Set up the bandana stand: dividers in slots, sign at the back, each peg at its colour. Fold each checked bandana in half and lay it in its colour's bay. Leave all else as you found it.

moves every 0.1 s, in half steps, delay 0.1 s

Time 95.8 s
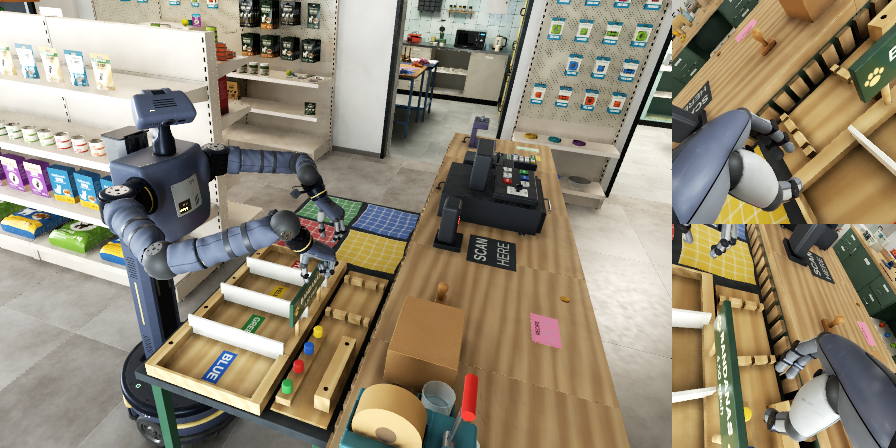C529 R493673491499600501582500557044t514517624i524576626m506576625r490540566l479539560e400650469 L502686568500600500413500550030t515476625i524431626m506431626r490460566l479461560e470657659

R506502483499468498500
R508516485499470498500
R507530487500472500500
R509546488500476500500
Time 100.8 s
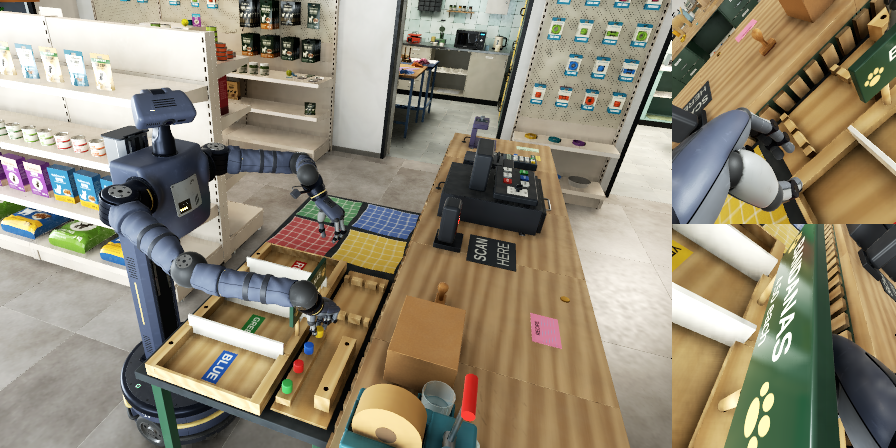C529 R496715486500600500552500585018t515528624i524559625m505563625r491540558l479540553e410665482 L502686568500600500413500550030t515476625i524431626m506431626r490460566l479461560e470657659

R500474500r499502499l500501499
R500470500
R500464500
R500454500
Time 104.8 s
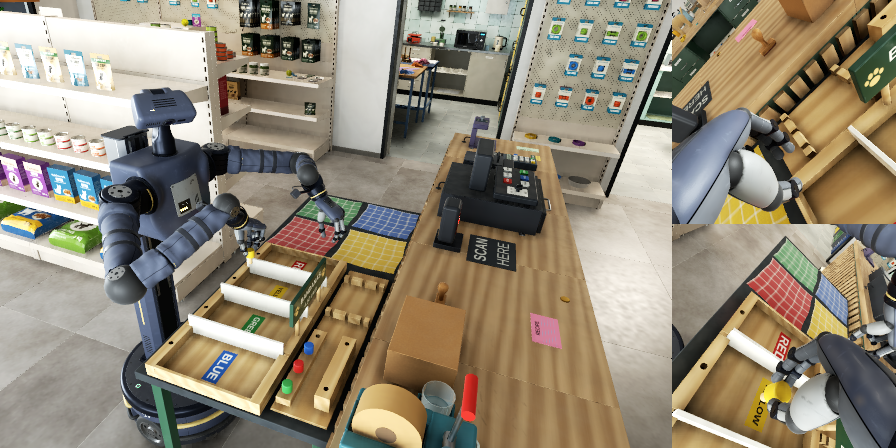C529 R438683536505600497539501592017t515528624i524559625m505563625r490542556l478541551e381661458 L502686568500600500413500550030t515476625i524431626m506431626r490460566l479461560e470657659

R445546549500498500500
R448544545
R453544542502498500500
R464542533
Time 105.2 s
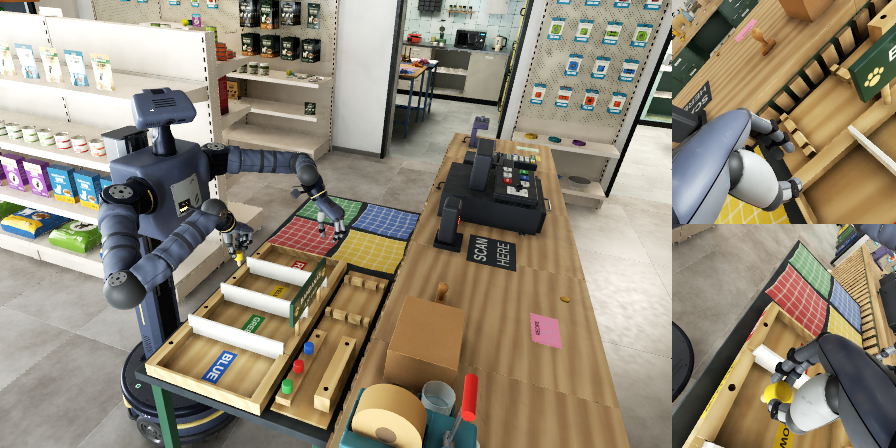C529 R426692546505600497538501593017t514528624i525558625m505563625r490543556l478542551e379665458 L502686568500600500413499550030t515476625i524431626m506431626r490460566l479461560e470657659

R476540523500498500500
R487540511
R495538505
R498534501
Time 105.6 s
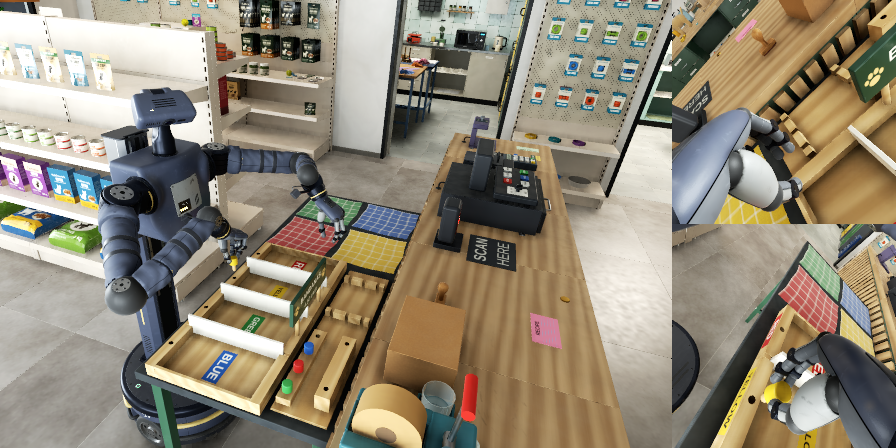C529 R422701550505600497536501593017t514528624i525558625m505563625r490543556l478542551e378670459 L502686568500600500413500550030t515476625i524431626m506431626r490460566l479461560e470657659

R500528500
R500520500
R500512500
hold
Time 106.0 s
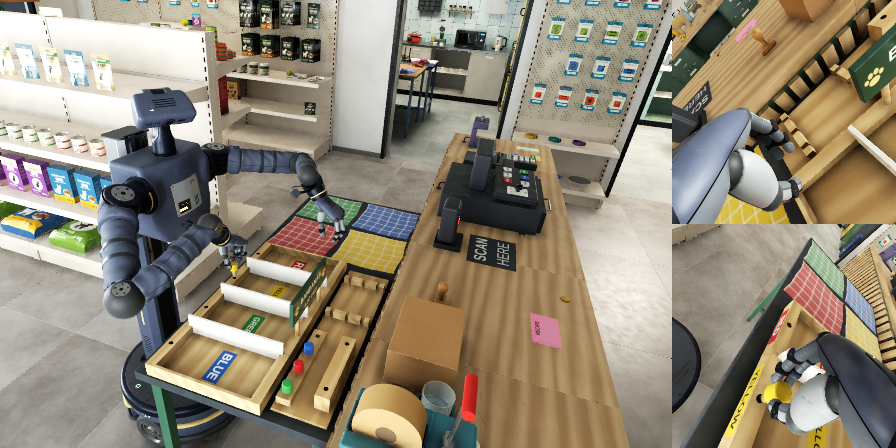C529 R421707550505600497536501593017t514528624i525558625m505563625r490543556l478542551e377673459 L502686568500600500413500550030t515476625i524431626m506431626r490460566l479461560e470657659

hold
Rt502517496
hold
R500500500
R502502499501500502500
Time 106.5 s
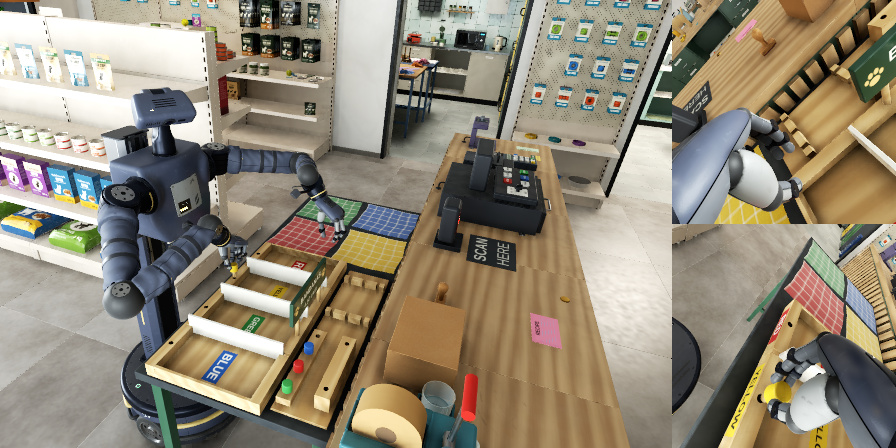C529 R421707550505600497536501593017t514528624i525558625m505563625r490543556l478542551e376674460 L502686568500600500413500550030t515476625i524431626m506431626r490460566l479461560e470657659

R502504499
R500504500503500503500
R498504500503500503500
R500506500501500502500
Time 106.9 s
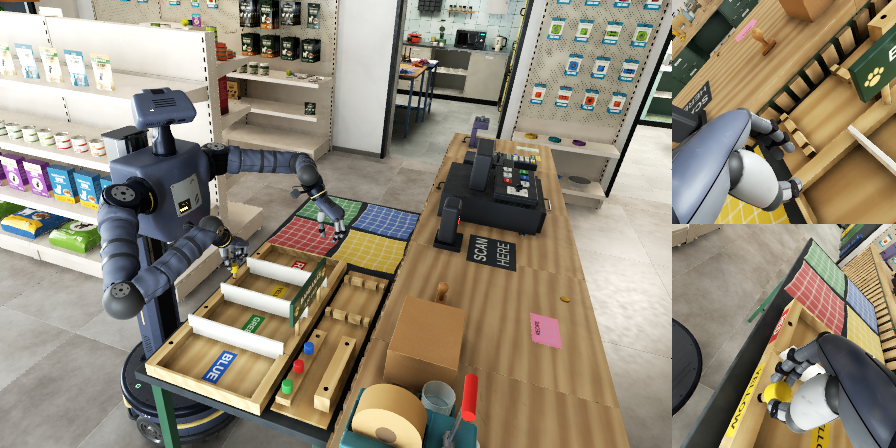C529 R422708550503600498536500593017t514528624i525558625m505563625r490543556l478542551e376674459 L502686568500600500413500550030t515476625i524431626m506431626r490460566l479461560e470657659

R500506500
R500508500
R500508500
R500506500
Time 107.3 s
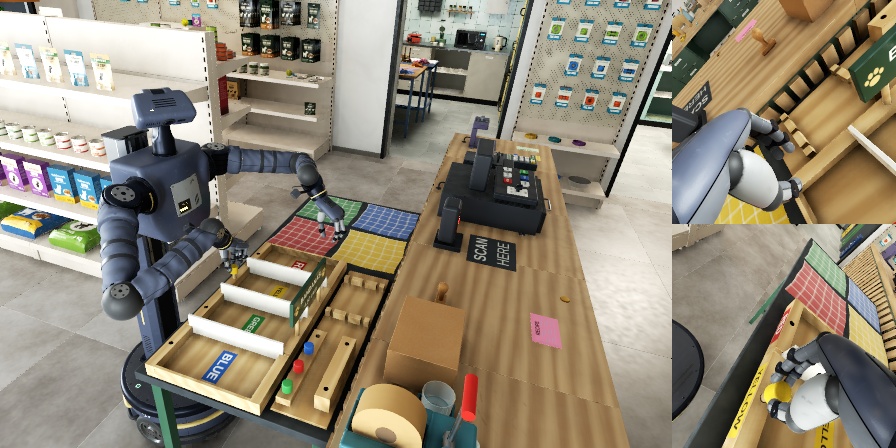C529 R422709550502600499536500593017t514528624i525558625m505563625r490543556l478542551e375675459 L502686568500600500413500550030t515476625i524431626m506431626r490460566l479461560e470657659

R500504500
R500504500
hold
hold
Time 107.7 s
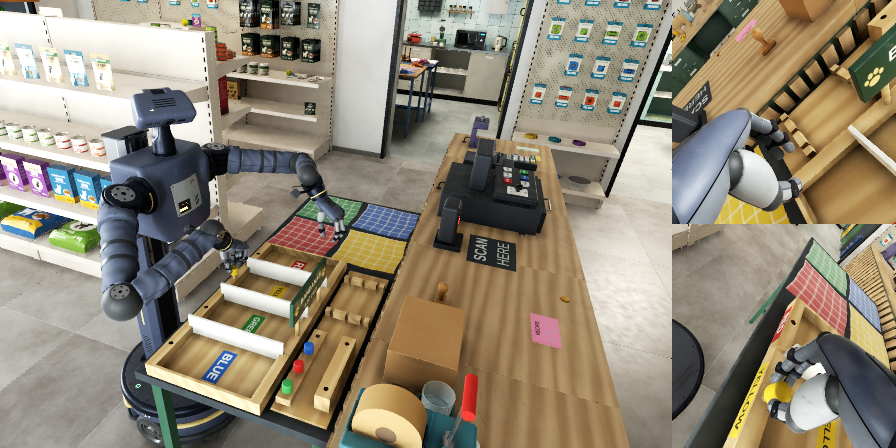C529 R422710550502600499536500593017t514528624i525558625m505563625r490543556l478542551e375675460 L502686568500600500413500550030t515476625i524431626m506431626r490460566l479461560e470657659

hold
R500502500
R500506500
R500510500t503517495i497492497
R500512500
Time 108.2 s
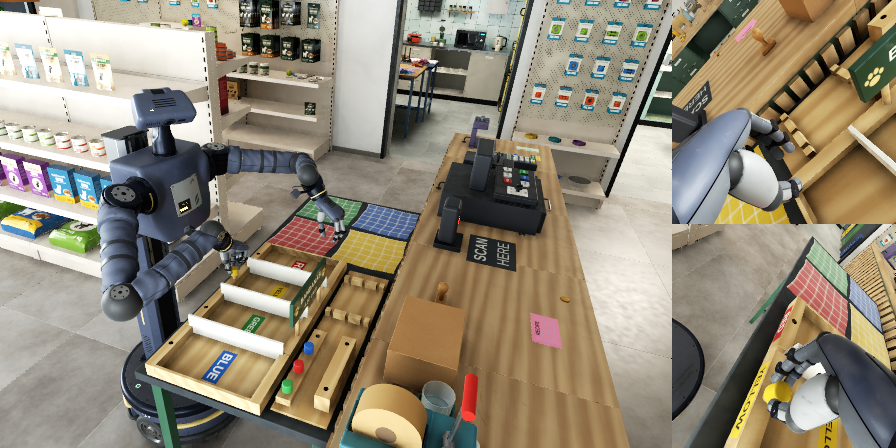C529 R422711550502600499536500593017t515528624i525558625m505563625r490543556l478542551e375676460 L502686568500600500413500550030t515476625i524431626m506431626r490460566l479461560e470657659

R500512500
R498510500
R500510500
R500510500
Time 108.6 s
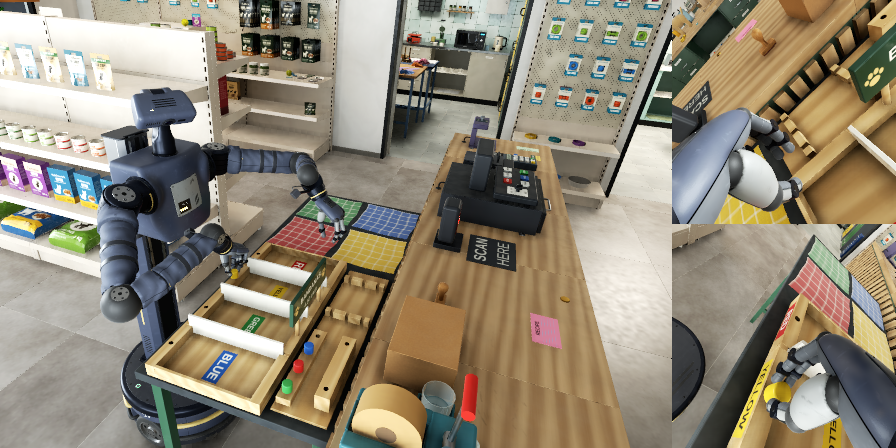C529 R422714550502600499536500593017t516528624i523558625m505562625r490543556l478542551e374677460 L502686568500600500413500550030t515476625i524431626m506431626r490460566l479461560e470657659

R500510502
R500508500
Rt501517495m501491496
R500506500
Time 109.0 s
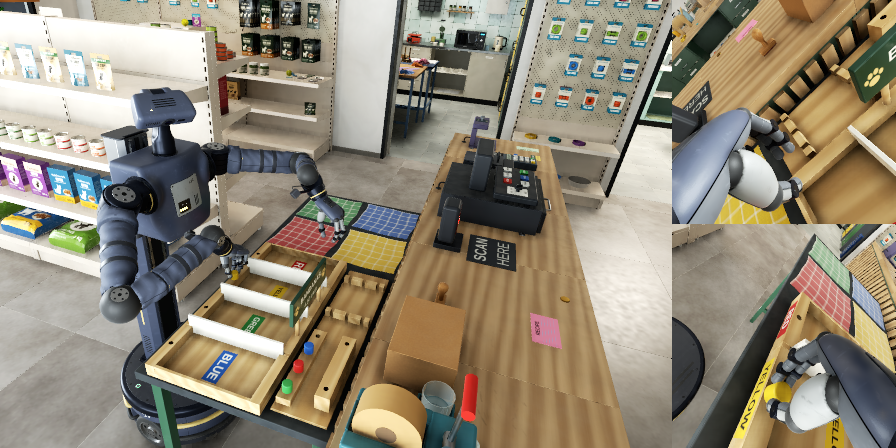C529 R422715550502600499536500593017t516528624i523558625m505562625r490543556l478542551e374678460 L502686568500600500413500550030t515476625i524431626m506431626r490460566l479461560e470657659

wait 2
Rt500513496i499495498m499494497
Rt500505499i500498499m500498499
Rt500499500i500501500m500501500
Rt500498500i500502500m500502500
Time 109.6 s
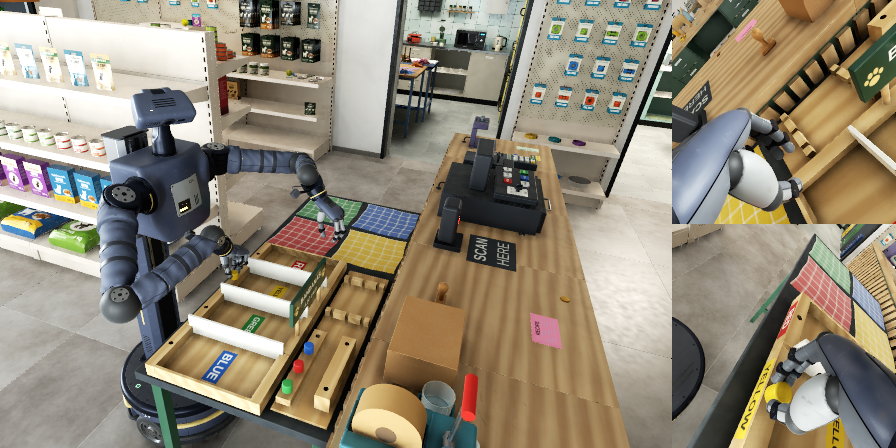C529 R422715550502600499536500593019t515527624i523558625m506563625r490543556l478542551e374678460 L502686568500600500413500550030t515476625i524431626m506431626r490460566l479461560e470657659

Rt500497500i500504500m500503500
Rt500496500i500504500m500504500
Rt500493500i500513500m500508500r500499502l501498502
Rt500497500i500510500m500506500r500498506l500499503
